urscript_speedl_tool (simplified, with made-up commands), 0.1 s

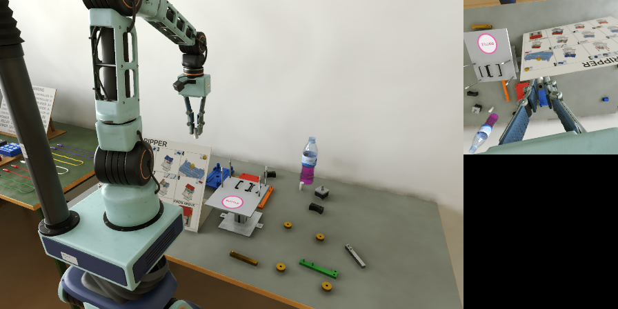R -122 414 993, -1 100 0, -97 -1 24, 15. Base. Camera 743, 0 46 89, 100 0 0

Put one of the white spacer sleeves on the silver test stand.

speedl(in_tool([-0.024, -0.188, 0.021, 0.00, 0.00, 0.00]), a=5)
rq_move(242)
set_base([0.000, 0.000, 0.00])
